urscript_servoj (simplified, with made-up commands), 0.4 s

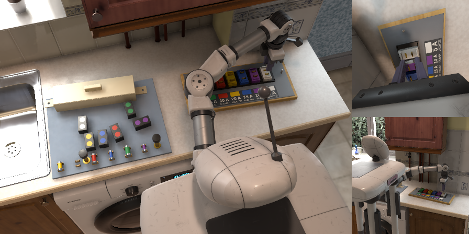R joints 5 103 87 68 78 97 23, 714 -402 98, -1 0 -100, -99 12 1, 24. Torso joints 615. Base. Camera -58 200 1252, 49 -14 -86, -30 -95 -1
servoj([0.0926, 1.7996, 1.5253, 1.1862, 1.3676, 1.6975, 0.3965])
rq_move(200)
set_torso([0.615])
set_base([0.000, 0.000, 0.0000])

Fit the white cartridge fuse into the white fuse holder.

servoj([0.0950, 1.7756, 1.5376, 1.1931, 1.3830, 1.6685, 0.4095])
rq_move(212)
set_base([0.000, 0.000, 0.0001])
